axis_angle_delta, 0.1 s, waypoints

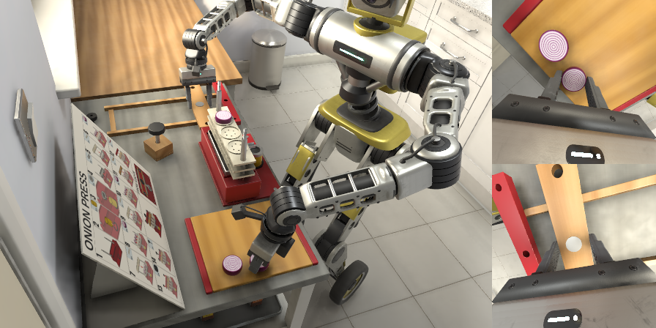R 292 -407 29, 11 23 -97, 91 -42 0, 55. L 568 163 28, 5 -18 -98, -96 -28 0, 43. Base. Camera 990 495 801, -54 -51 -67, -73 68 6

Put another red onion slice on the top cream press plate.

right position: 0.0 0.0 3.1; rotation: -0.80 0.46 0.38 0.2; gripper: 5.0
left position: -0.1 -0.4 3.0; gripper: 4.1
base: 0.0 0.0 0.0
